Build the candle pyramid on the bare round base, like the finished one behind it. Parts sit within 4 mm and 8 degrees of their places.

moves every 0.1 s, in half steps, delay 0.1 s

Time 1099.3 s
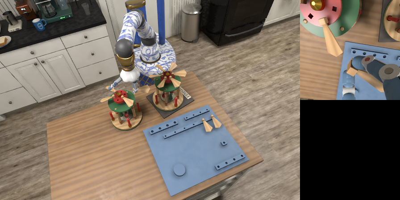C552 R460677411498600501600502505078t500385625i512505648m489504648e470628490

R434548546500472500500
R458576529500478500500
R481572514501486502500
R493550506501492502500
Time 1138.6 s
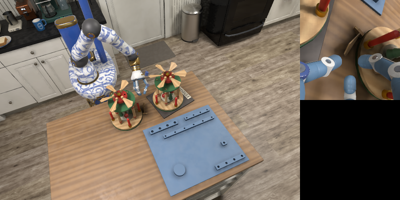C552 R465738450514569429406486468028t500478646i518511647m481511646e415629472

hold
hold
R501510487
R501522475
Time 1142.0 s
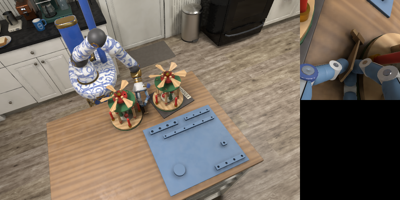C552 R467751437515569429407486467000t500489646i506504645m495503645e420637464

hold
R496486516i490493494
R494470531
R491458540e479472521
R487456548501498502500
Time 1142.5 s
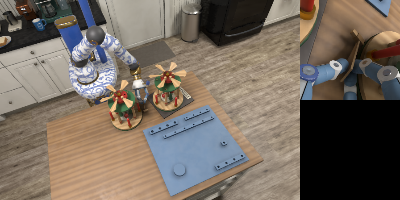C552 R466745442515569429407486467000t500489646i506504645m495503645e417633468

R480456560498494507500
R476450569496492509500
R481428557501500504500
R490406536506512492500
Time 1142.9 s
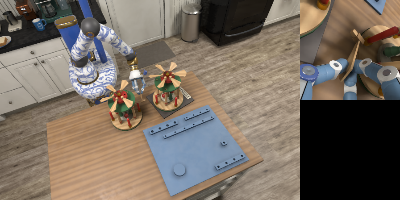C552 R462736454515569429409482463000t500489646i506504645m495504645e413628474

R505392511508524479500
R521386492513534471500
R526384482515538466500
R525384480515538465500
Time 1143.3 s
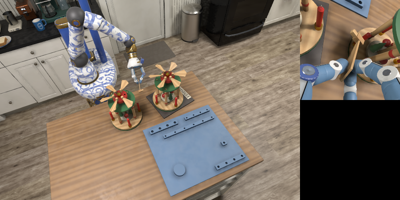C552 R464713455514571431402500481000t500489646i506504645m495504645e397617482

R526386482515538465500
R526388482515538466500
R523388479513538467500
R519392478513538467500
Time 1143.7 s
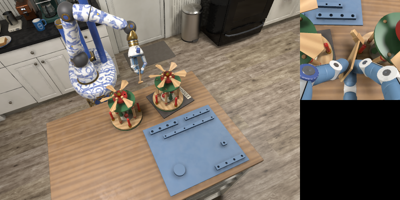C552 R469689451514575436404526510000t500489646i506504645m495504645e385612489

R509406473516540468500
R496424466517542472500
R481444456518542476500
R469460449521544479500
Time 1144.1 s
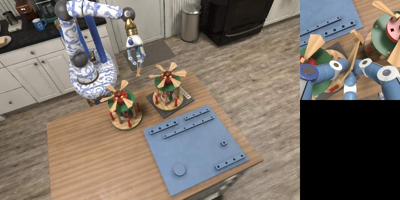C552 R470670445513580441420543542000t500489646i506504645m495504645e382612490

R456476442524544483500
R449490438527544486500
R439500434528544488500
R436504431528542488500
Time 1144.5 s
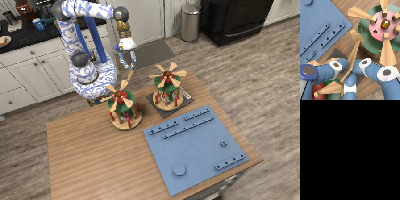C552 R460666433506589454445541572000t500489646i506504645m495504645e379611489

R434506430528542488500
R434508430528544490500
R433508432528544490500
R433508432528544490500
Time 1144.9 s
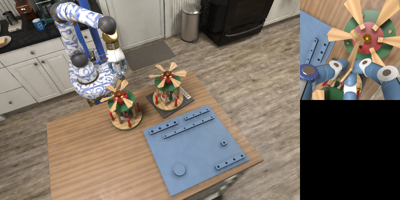C552 R445668419503596473475527593000t500489646i506504645m495504645e378612485

R432506430528542490500
R434508430528542490500
R432510430528544488500
R433512432528544490500
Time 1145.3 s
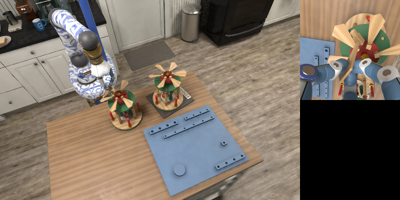C552 R430669405506600492508507599000t500489646i506504645m495504645e378613476

R432516436529542492500
R431522441529544494500
R429532448528544496500
R427542455529542500500
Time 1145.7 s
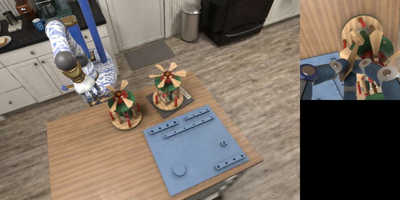C552 R416673393513599511540485591000t500489646i506504645m495504645e376618462

R427554465532542503500
R430564474533542505500
R432576486534538509500
R430584495535536513500
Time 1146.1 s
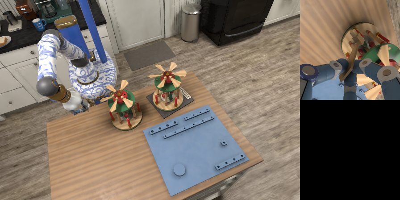C552 R400686387517594529566467568000t500489646i506504645m495504645e372625449

R431592499536536517500
R431598505536536517500
R431600507536534517500
R431600507535534519500
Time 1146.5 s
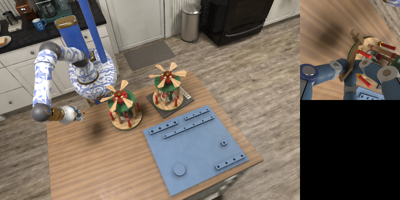C552 R385706388518585549584460537000t500489646i506504645m495504645e368634438

R438602509535532519500
R448606513532530518500
R468610520527524515500
R486606523520518513500
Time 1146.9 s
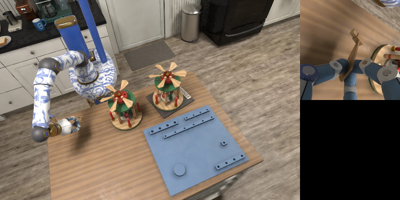C552 R373728391522573565594466507000t500489646i506504645m495504645e363648426

R498584521513512511500
R503558516509506508500
R502530508
hold
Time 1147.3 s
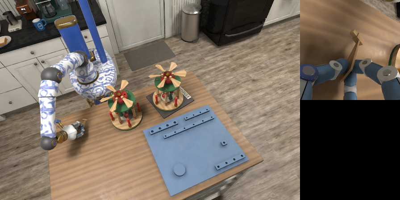C552 R373744395522567571596472496000t500489646i506504645m495504645e363658420

hold
hold
R502502499
R502506499
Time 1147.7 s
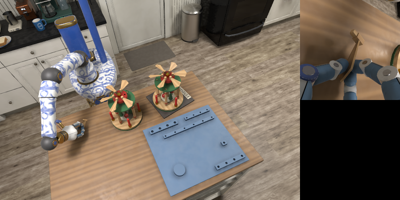C552 R373745395522568570596473497000t500489646i506504645m495504645e363659420

R502510499
R500512500
R500512500499500498500
R500510500
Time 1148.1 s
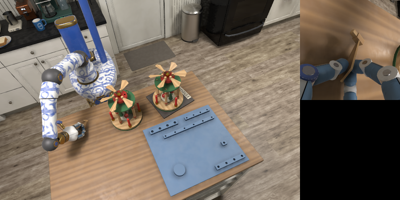C552 R373747395522568570596472497000t500489646i506504645m495504645e363660420

R500510500
R501510502
R500508500
R500508500
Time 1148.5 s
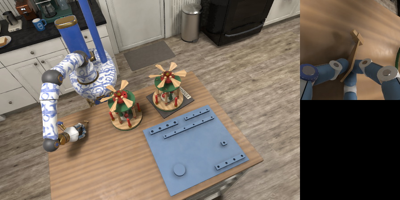C552 R373749395522568570596472497000t500489646i506504645m495504645e363661419

R500510500
R500510500
R500508500
R500506500
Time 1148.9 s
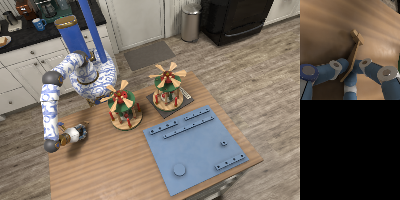C552 R373751395522568570596472497000t500489646i506504645m495504645e363663419

R500498500
hold
hold
hold
hold
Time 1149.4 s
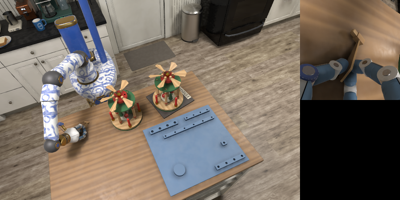C552 R373751395522568570596472497000t500489646i506504645m495503645e363663419

hold
Rt500496499
hold
Rt500496500
Rt500496499i490496494
Rt500496499
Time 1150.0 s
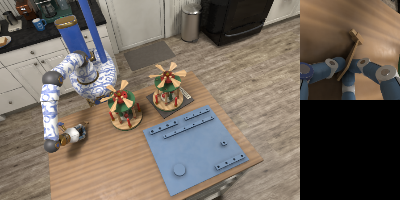C552 R373751395522568570596472497003t500484646i506501645m494500644e363663419

Rt500496500
Rt500495500
Rt500495500
Rt500494500
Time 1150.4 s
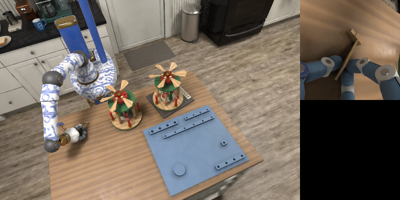C552 R373751395522568570596472497006t500479645i506500644m494499644e363663419

Rt500493501
Rt500492501
Rt500492501
R501500502501502502500t500493501
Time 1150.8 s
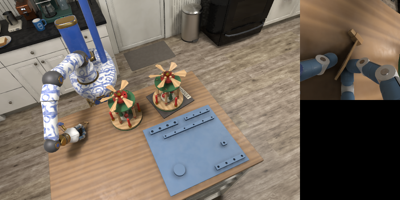C552 R373751395522568570596472497012t500471646i506500644m494499644e363663419

R499494502500502506500t500493501
R497488503501500512500t500493500
R497486505501498516500
R497486505501498516500
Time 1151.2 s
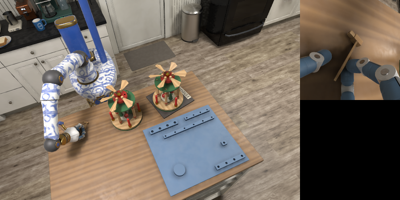C552 R372750396520568570597476496018t500462647i506500644m494499644e364661419

R493490504499500513500
R488494503
R488500501501500502500
R487504499
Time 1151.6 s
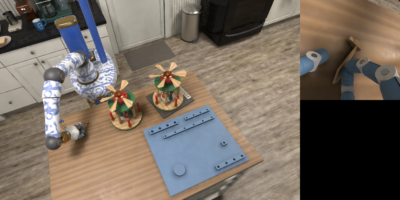C552 R371748397513570570599485496019t500459647i506500644m494499644e366659420

R489506497
R489506499
R489506499
R491506498
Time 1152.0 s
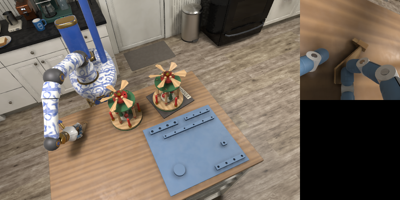C552 R368749396513570570599485496019t500459647i506500644m494499644e365660420

R493506498
R493508498
R494508500
R496506499
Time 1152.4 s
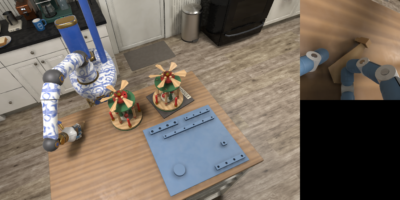C552 R367751396513570570599485496019t500459647i506500644m494499644e364661419

R498504499
R498504499
R499500498
R500494500
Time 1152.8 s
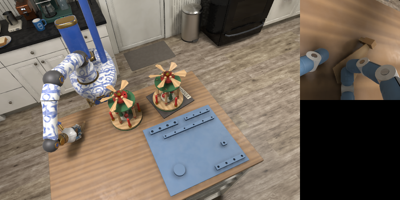C552 R366752396513570570599485496019t500459647i506500644m494499644e364662419

R500488500
R500482500
R500472500
R501462502
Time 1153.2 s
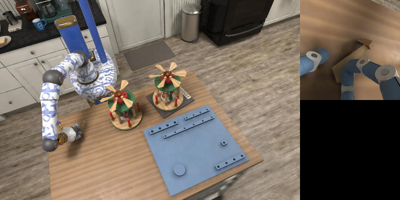C552 R366750395513570570599485496019t500459647i506500644m494499644e364661419

R500458500
R500464500
R500478500
hold
